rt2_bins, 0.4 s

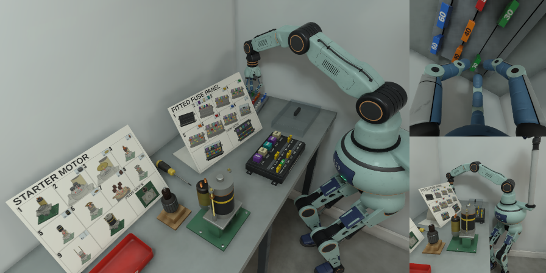R 257 -596 56, 0 0 -100, 79 -61 0, 25, tips 0 -23 147, 16 9 147, -17 10 147. Base. Camera 651 717 774, -5 -80 -60, -99 14 -10

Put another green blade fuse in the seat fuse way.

0 128 128 118 128 128 128 210 128 128 128 128 128 128 128 128 128 128 128 128
